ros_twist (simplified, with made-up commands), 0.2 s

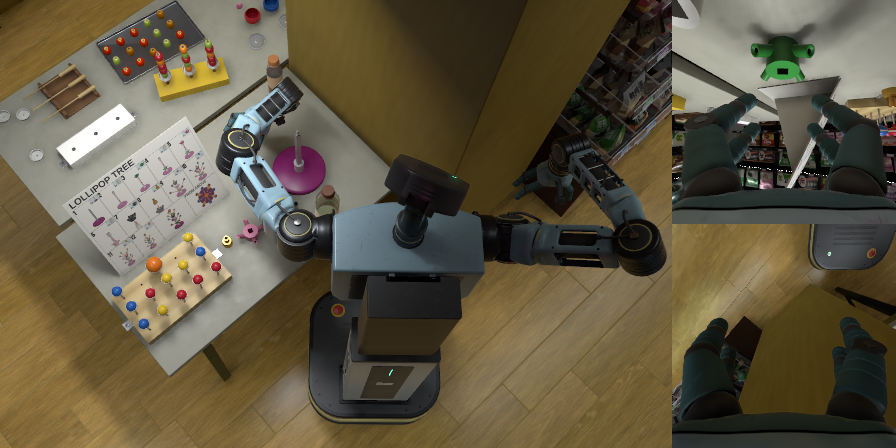R 276 -385 242, 0 0 -100, 0 100 0, 112, tips 19 -66 131, 19 66 131, -19 66 131, -19 -66 131. L 485 430 92, -29 67 -68, -92 -40 0, 56, tips 18 36 131, 19 -36 131, -19 -36 131, -19 36 131. Base. Camera -493 187 1897, 37 -2 -93, 1 -100 3

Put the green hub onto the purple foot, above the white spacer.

right_twist: {linear: {x: 0.000, y: -0.002, z: -0.001}, angular: {x: 0.00, y: 0.00, z: 0.00}}
right_gripper: {position: 0.112}
right_thumb: {thumb_x: 0.000, thumb_y: 0.000, thumb_z: 0.000}
right_index: {index_x: 0.000, index_y: 0.000, index_z: 0.000}
right_middle: {middle_x: 0.000, middle_y: 0.000, middle_z: 0.000}
right_ring: {ring_x: 0.000, ring_y: 0.000, ring_z: 0.000}
left_twist: {linear: {x: -0.004, y: 0.018, z: -0.073}, angular: {x: 0.00, y: 0.00, z: 0.00}}
left_gripper: {position: 0.056}
left_thumb: {thumb_x: 0.000, thumb_y: 0.000, thumb_z: 0.000}
left_index: {index_x: 0.000, index_y: 0.000, index_z: 0.000}
left_middle: {middle_x: 0.000, middle_y: 0.000, middle_z: 0.000}
left_ring: {ring_x: 0.000, ring_y: 0.000, ring_z: 0.000}
cmd_vel: {linear: {x: 0.000, y: 0.000}, angular: {z: 0.00}}
